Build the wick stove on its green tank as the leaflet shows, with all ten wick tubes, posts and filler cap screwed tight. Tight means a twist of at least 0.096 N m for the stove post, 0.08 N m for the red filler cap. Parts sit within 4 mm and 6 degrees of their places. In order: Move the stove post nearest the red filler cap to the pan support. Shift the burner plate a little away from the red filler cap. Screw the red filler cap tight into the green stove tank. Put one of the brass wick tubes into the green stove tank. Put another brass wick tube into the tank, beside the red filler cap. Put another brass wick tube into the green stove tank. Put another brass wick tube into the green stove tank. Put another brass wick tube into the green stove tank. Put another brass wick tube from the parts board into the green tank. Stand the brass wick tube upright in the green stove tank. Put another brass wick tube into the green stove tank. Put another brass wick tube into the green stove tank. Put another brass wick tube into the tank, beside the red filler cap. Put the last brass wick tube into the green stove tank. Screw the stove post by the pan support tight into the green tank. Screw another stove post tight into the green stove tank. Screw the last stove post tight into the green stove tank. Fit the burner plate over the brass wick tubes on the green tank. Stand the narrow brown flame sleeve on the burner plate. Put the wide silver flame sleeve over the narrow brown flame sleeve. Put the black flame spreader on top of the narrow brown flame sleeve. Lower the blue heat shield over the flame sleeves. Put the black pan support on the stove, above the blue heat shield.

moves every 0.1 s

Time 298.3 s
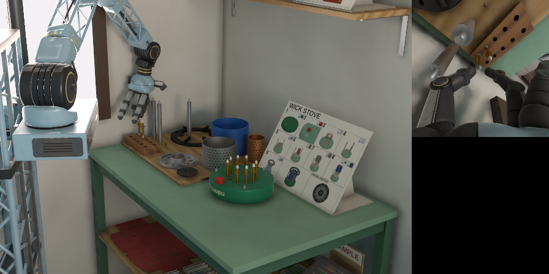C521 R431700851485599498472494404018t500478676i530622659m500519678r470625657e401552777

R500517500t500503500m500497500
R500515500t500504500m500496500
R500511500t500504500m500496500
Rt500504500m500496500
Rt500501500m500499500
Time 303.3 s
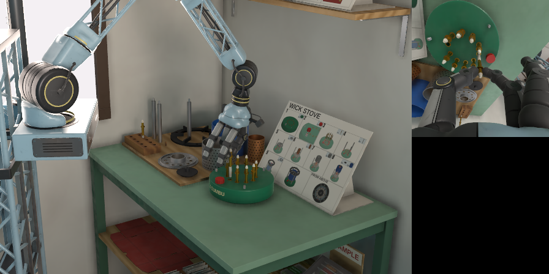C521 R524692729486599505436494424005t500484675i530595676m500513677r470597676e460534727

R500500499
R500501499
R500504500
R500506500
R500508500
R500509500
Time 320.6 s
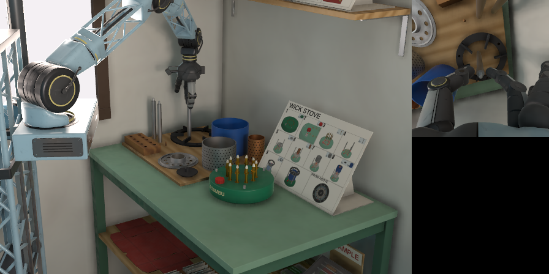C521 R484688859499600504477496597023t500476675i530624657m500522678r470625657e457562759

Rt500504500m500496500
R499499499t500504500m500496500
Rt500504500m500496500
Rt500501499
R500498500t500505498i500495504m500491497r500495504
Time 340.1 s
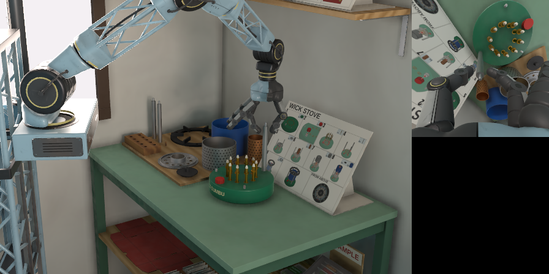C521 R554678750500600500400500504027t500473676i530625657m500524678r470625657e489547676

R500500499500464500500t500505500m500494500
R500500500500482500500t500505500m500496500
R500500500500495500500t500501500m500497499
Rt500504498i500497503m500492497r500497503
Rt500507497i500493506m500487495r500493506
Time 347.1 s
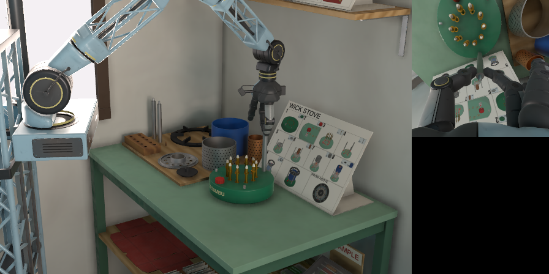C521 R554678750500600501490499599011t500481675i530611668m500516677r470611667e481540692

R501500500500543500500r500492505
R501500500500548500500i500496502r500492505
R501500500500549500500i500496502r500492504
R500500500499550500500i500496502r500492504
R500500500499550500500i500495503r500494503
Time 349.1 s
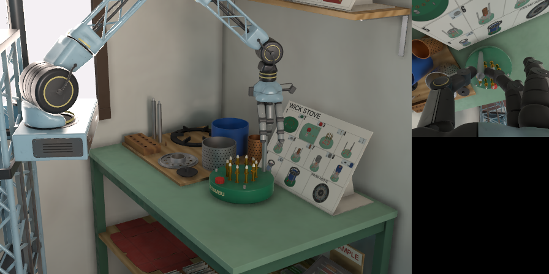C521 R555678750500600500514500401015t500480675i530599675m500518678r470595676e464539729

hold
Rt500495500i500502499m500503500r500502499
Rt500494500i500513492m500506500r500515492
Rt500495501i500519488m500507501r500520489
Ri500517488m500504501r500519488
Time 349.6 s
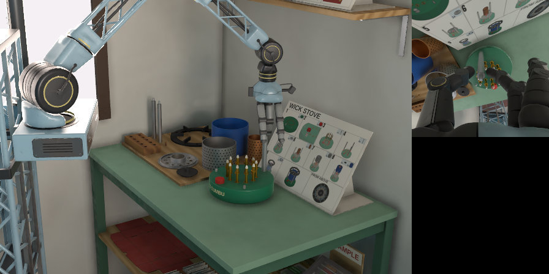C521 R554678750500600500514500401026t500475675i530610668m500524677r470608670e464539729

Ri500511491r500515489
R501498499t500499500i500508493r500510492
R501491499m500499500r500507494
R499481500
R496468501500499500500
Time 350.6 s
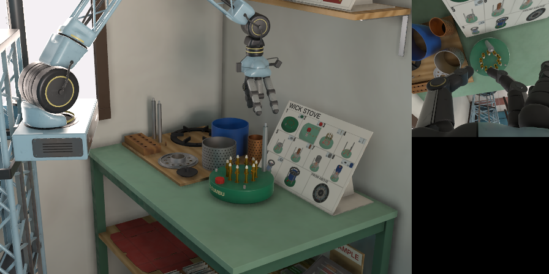C521 R541657754501600500533500406028t500473676i530624657m500525678r470624657e448524724

R451498518499480501500
R451502518499480500500
R450503518500480500500
R449504518500480501500
R450505517499479501500
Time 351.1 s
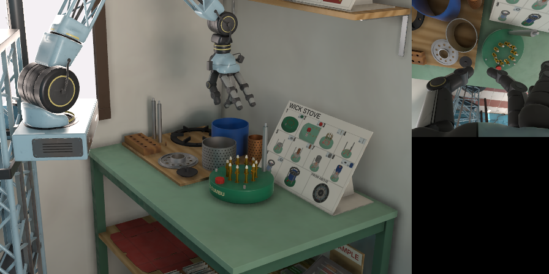C521 R516657763501600500563499423028t500473676i530624657m500525678r470624657e434515721

R451505519499479500500
R452504521500479500500
R453504523500479500500
R457505528500479500500
R460505532500479500500
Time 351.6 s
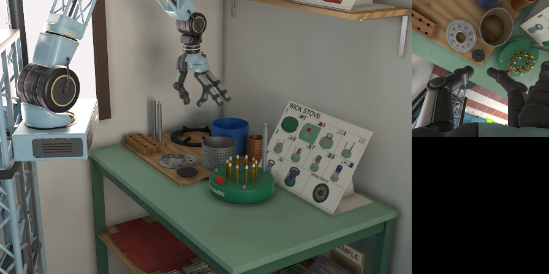C521 R488660776503600499590497457028t500473676i530624657m500525678r470624657e424510720

R465505537500478500500
R469505540500478500500
R474505544500479500500
R478505547500479500500
R481505549500479500500
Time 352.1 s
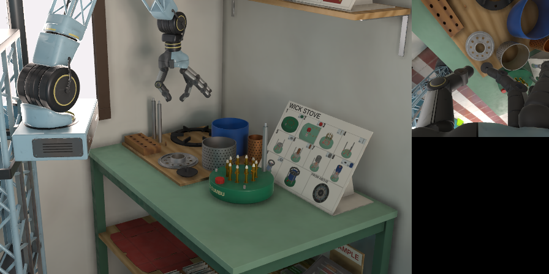C521 R472663798503600500600497497028t500473676i530624657m500525678r470624657e422514729

R482505550500480500500
R483505550501480500500
R484504550501480500500
R484504550501480500500
R484505550501480500500
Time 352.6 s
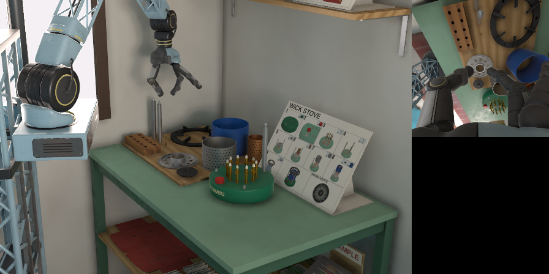C521 R462665826503600501593497535028t500473676i530624657m500525678r470624657e424523742

R484506549501480500500
R484506548501480499500
R485510542501483499500
R489514533502487500500
R494517519501492500500
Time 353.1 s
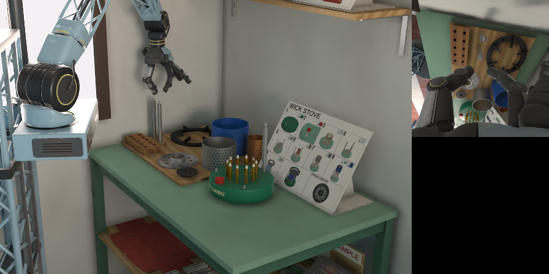C521 R454670849503600502576496564028t500473676i530624657m500525678r470624657e426535756

R498516507501497500500
R499509501
R500503499501500500500
R501500499
hold
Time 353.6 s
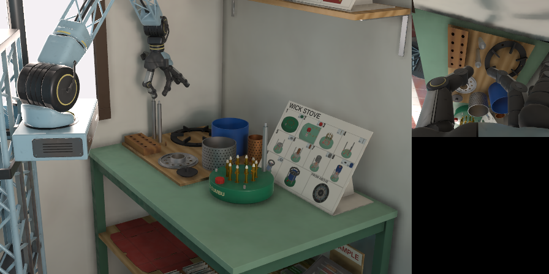C521 R453675851503600503574496567028t500473676i530624657m500525678r470624657e427538758

R500501499
R499507498
R499516498
R499523498
R500525499t500501500m500498500
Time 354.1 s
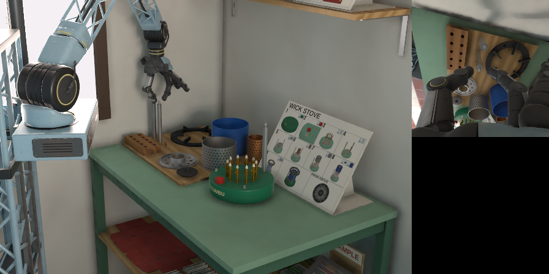C521 R453681851503600503574496567028t500473676i530624657m500525678r470624657e427540760

R500522499t500504500m500495500
R500519499m500495500
R500511499t500504500m500495500
Rt500504500m500495500
Rt500504500m500496500
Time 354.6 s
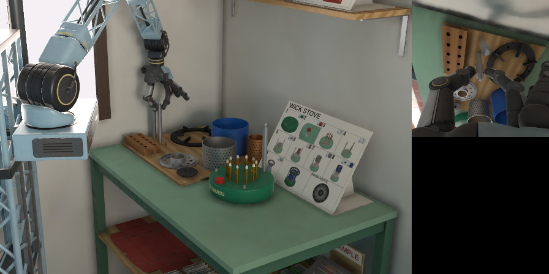C521 R453689851503600503574496567017t500478676i530624657m500518678r470624657e428544763

Rt500504500
Rt500502499m500496498
R500498500t500505498i500495504m500489496r500495505
R500490500t500509496i500493506m500483493r500493506
R501480498500499500500t500510496i500492506m500483493r500493506
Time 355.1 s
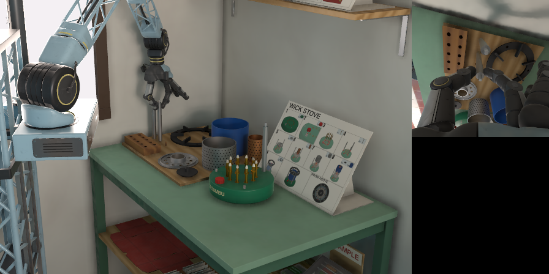C521 R453687851503600503574496567013t500480675i530619661m500516678r470619662e428544763

R504469492500497500500t500511496i500492506m500483493r500490508
R509462484500493500500i500492506r500494505
R516465473500488500500i500492505r500495503
R521474462500484500500i500492505r500497502
R525483456500481500500i500492505r500496502
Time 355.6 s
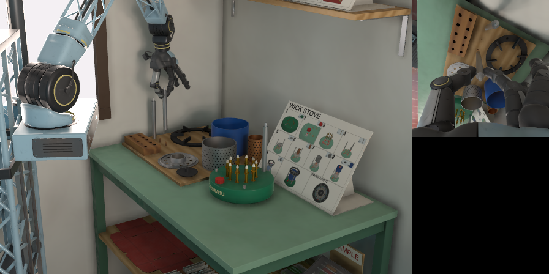C521 R461671837503600504559495581012t500480675i530607669m500515678r470609669e431531749

R526488455499480500500i500492505r500495503
R527491455499480500500i500492504
R527492455499480501500i500491504r500495503
R526492454499480501500
R526493455500480500500
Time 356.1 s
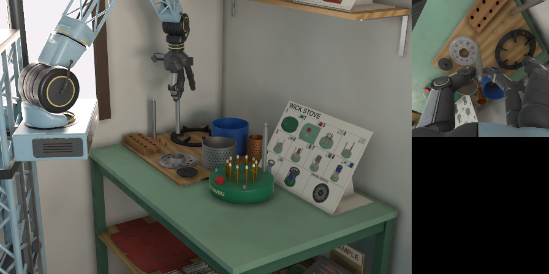C521 R475666813501600505524495597012t500480675i530596675m500515678r470602674e441522729

R526493455500481500500
R526493455499481500500
R527493455499480500500
R526493455499480500500
R526493455499480501500
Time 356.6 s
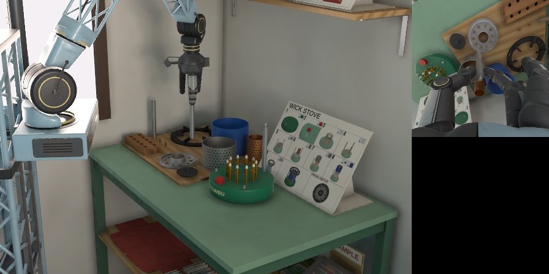C521 R488663791500600505490495599012t500480675i530595676m500515678r470601674e447517710

R526493455499480501500
R527494455500481500500
R527493455500481500500
R526493455499480500500
R526493455499480500500
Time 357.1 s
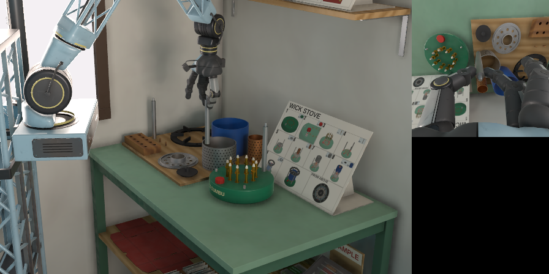C521 R504659764498600504451495587012t500480675i530595676m500515678r470601674e452515692

R526493455500480500500
R526493455500480500500
R526493455499480500500
R527493456499481500500
R526494456500481500500
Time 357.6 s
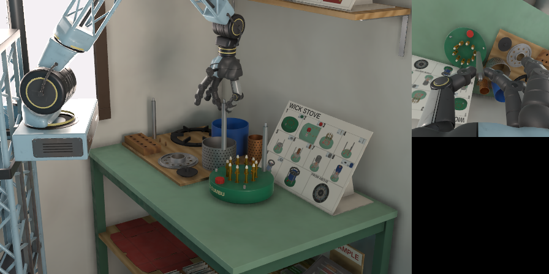C521 R519655740496600503422495562012t500480675i530595676m500515678r470601674e455515676

R526496455500480500500
R526500455499480500500
R525505458499481500500
R521511464500484500500
R517516471500488499500
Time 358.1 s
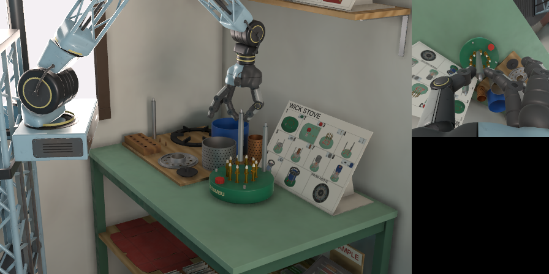C521 R532658718495600502406495532012t500480675i530595676m500515678r470601674e460519661

R512523479500491499500
R507528487500494500500
R504526493
R501521497
R499514500499500499500
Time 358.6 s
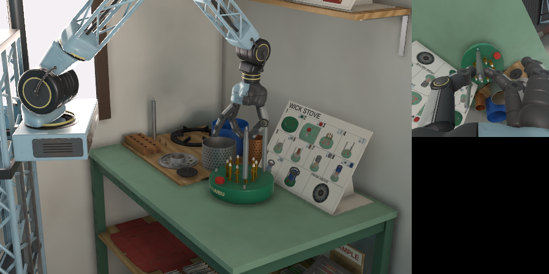C521 R535670713495600502403495525012t500480675i530595676m500515678r470601674e468526657

R500510501
R500506500
R500503500
R500501500
hold
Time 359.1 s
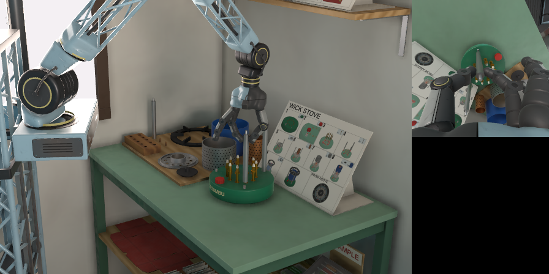C521 R535673713496600501403496525012t500480675i530595676m500515678r470601674e470527658

hold
hold
R499500497
R498501495
R498502495
R498503497
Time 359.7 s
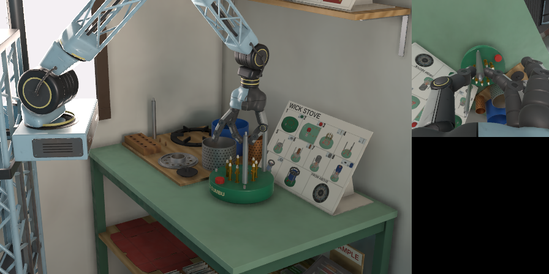C521 R535674712496600501403496525012t500480675i530595676m500515678r470601674e470527658

R499503498
R500503499
R500503500
R500503500
R499504500
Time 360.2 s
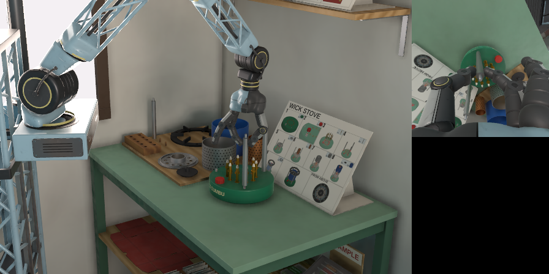C521 R534676711496600501403496525012t500480675i530595676m500515678r470601674e471528658

R499505500
R500504500
hold
hold
hold
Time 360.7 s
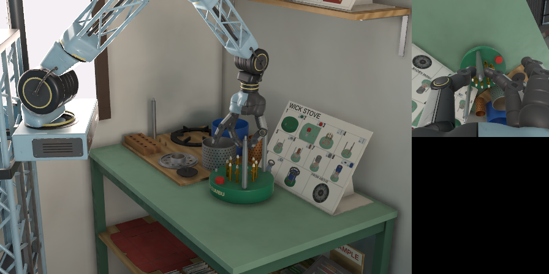C521 R534677711496600501403496525012t500480675i530595676m500515678r470601674e471529658

R501501500500500498500m500485494r500499500
R501502501499503496500
R500501501499521497500t500510496m500486494r500499500
R500501501499540498500t500509497m500486495r500497501
R501500501500548499500r500496502
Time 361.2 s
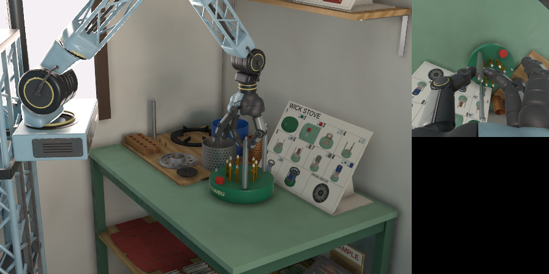C521 R535678712500600500421500561012t500480675i530595676m500515677r470598675e469526664

R500500501500549500500r500496502
R500500500500550500500
R500501500500550500500
R500501500500549500500
R500500500500549501500
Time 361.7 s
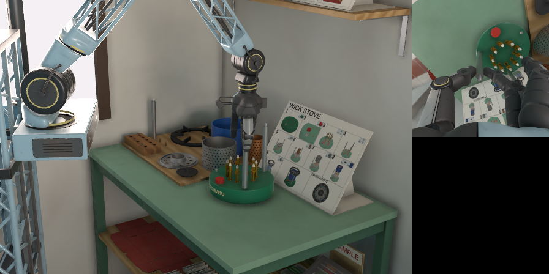C521 R535678712500600501503499600012t500480676i530595676m500515678r470595676e465523676

R500500500500550501500
R499501500499550500500
R499500500499549500500
R499500501500549500500
R499501501500550500500
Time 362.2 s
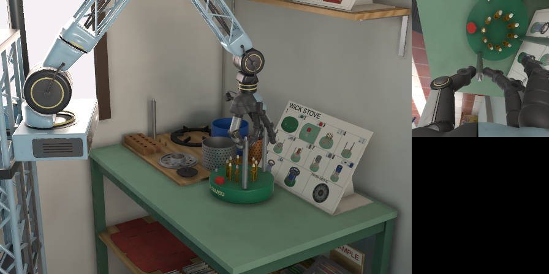C521 R535678711500600500583499556012t500480676i530595676m500515678r470595676e462521688

R499500501500549501500
R499500501500549501500
R499501501500549500500
R498500501500549500500
R498500502500550501500
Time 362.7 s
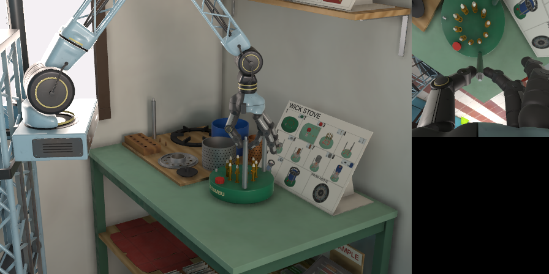C521 R535678711501600500597500475013t500480675i530595676m500516678r470595676e459521699

R499501502500550501500
R499501502500549500500
R499501502500549500500
R499501502500549501500
R499500502500549501500
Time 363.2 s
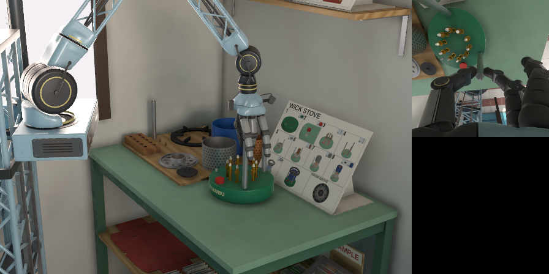C521 R535678711500600500528500404013t500480675i530595676m500516678r470595676e456523711

R499501502500549501500
R499501502500550500500t500507497m500488496r500499500
R500501502500550500500t500503499m500495498
R500501502500549500500t500499500m500499500r500501500
R500501502500534501500m500500499r500501500
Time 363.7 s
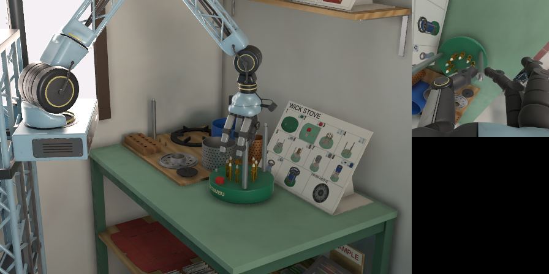C521 R535678711500600500440500420015t500480675i530595676m500518678r470596676e453527724

Rt500498500m500499500
R499501500500487500500m500499499
R499501500500465500500t500497500i500502499m500501500r500502499
R500500500500453500500t500494500i500508496m500506499r500508496
R501500499500450500500i500515492m500507499r500516491
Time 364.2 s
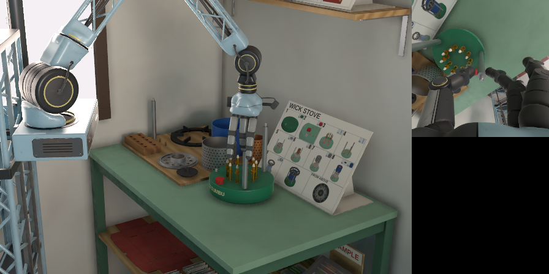C521 R535678712500600500484500401024t500476676i530600673m500523678r470600674e454526720

R500500499500451500500i500522487r500520487
R500499499501451500500i500518489m500502500r500518487
R500499499501451500500i500513490m500500501r500513490
R500500499500451500500i500507494r500508494
R499500501500451500500m500499500r500504496
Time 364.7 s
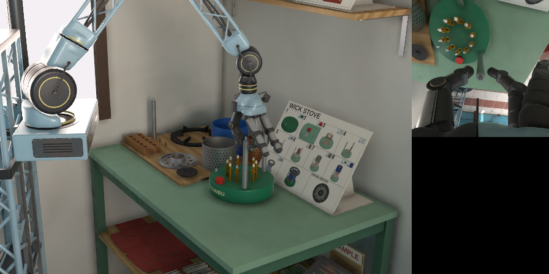C521 R535678711500600500563500422030t500473676i530620661m500526678r470623659e457523707

R499499501501450500500i500505496m500499500r500502498
R500500499501449500500
R500500499500449500500
R500500500500449500500
R500500500500449500500
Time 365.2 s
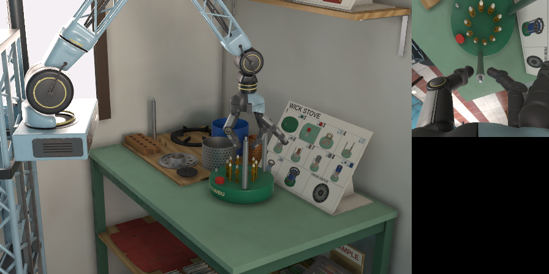C521 R535678712500600500598500518029t500473676i530625657m500525678r470625657e460521695

R500500499500449500500
R500500500500449500500
R499500500500449500500e505501480
R500500500501449500500
R500500500501449500500
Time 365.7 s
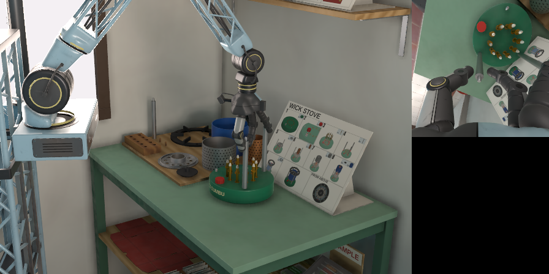C521 R535678712500600500540500592029t500473676i530625657m500525678r470625657e464522683

R500500499500449500500
R500500500500450500500
R500500500500451500500
R500500499500451500500
R500500499500451500500
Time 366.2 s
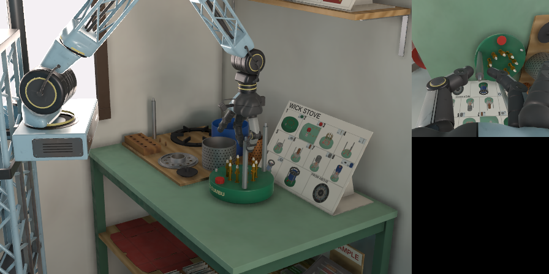C521 R535678712500600500448500586029t500473676i530625657m500525678r470625657e467524671

R500500500500451500500
R500500500500452500500
R500500500500452500500
R500500500500451500500
R500500500500451500500t500503500m500496500
